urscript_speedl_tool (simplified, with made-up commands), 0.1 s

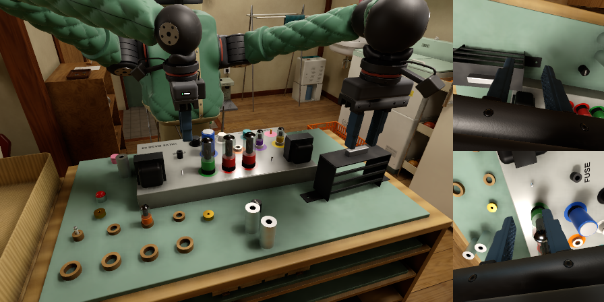R -90 283 557, 0 100 0, -25 0 97, 36. L 264 260 476, 0 100 0, -97 0 -25, 36. Base. Camera 470, 0 51 86, 100 0 0

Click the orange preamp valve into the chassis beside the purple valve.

right: speedl(in_tool([0.172, -0.138, 0.045, 0.00, 0.00, 0.00]), a=5)
right: rq_move(172)
left: speedl(in_tool([0.000, 0.000, 0.000, 0.00, 0.00, 0.00]), a=5)
left: rq_move(171)
set_base([0.000, 0.000, 0.00])
